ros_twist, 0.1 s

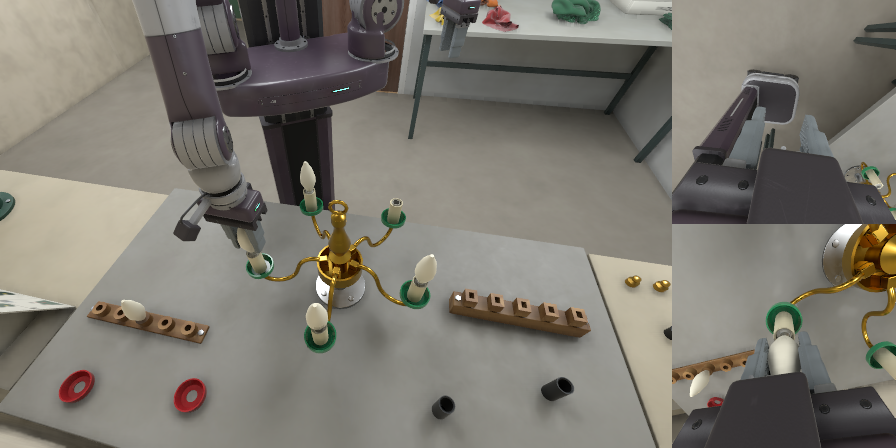R 452 -218 205, 0 4 -100, 56 83 3, 33. L 73 412 330, 0 0 -100, 100 -5 0, 42. Base. Camera 846 -160 670, -62 18 -76, 31 95 -3

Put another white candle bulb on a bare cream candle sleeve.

right_twist: {linear: {x: 0.000, y: 0.000, z: 0.000}, angular: {x: 0.01, y: 0.09, z: -2.03}}
right_gripper: {position: 0.028}
left_twist: {linear: {x: 0.000, y: 0.000, z: 0.000}, angular: {x: 0.00, y: 0.00, z: 0.00}}
left_gripper: {position: 0.042}
cmd_vel: {linear: {x: 0.000, y: 0.000}, angular: {z: 0.00}}
